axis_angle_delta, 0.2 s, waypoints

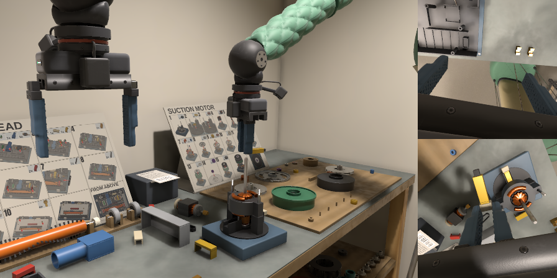R 584 -16 1024, 0 0 -100, -97 25 0, 16. L 457 407 1106, 0 0 -100, 0 -100 0, 110. Base. Camera -29 580 1204, 77 -61 -18, -62 -79 1

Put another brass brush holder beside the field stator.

right position: -1.8 5.1 2.2; rotation: 0.07 0.07 1.00 5.0; gripper: 0.0
left position: 0.0 0.0 0.0; rotation: 0.98 -0.15 -0.11 0.1
base: 0.0 0.0 0.0
